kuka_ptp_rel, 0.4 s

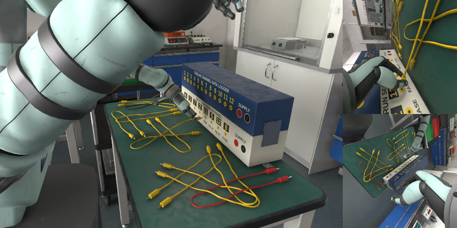R joints 136 54 -68 77 153 -122 -1, 499 -98 452, 46 -39 -80, 0 90 -44, 8, tips 13 25 105, 13 54 105, 6 37 63. L joints 62 87 -64 104 128 -25 -85, 577 297 54, 65 1 -76, -7 100 -5, 2, tips 12 -29 105, 14 -50 105, 6 -38 53. Torso joints 177. Base. Camera 255 -554 458, 24 89 -39, 97 -26 -1

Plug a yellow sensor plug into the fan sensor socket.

R: PTP_REL {A1 0.03, A2 0.03, A3 0.00, A4 0.06, A5 0.02, A6 0.00, A7 0.04}
R: GRIP(7.7)
L: PTP_REL {A1 0.18, A2 -1.81, A3 0.64, A4 -2.53, A5 0.12, A6 -0.70, A7 -0.50}
L: GRIP(0.0)
L: SET_thumb({thumb_x 1.9, thumb_y 0.3, thumb_z 0.7})
